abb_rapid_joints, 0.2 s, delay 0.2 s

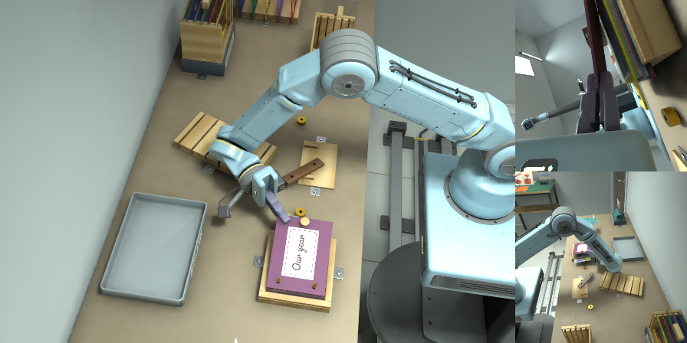R joints -8 56 -4 93 10 128 76, 488 198 868, -66 73 -15, 0 -21 -98, 2. Torso joints 444. Camera 474 866 1859, 7 -62 -78, -99 -14 3
MoveAbsJ [-8.5,55.8,-4.1,92.8,10.0,128.1,76.1], vmax, fine, tool0;
g_MoveTo 1.9;
Set_torso [444.5];

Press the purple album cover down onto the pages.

MoveAbsJ [-8.4,55.8,-4.1,92.8,9.9,128.0,76.0], vmax, fine, tool0;
g_MoveTo 15.0;
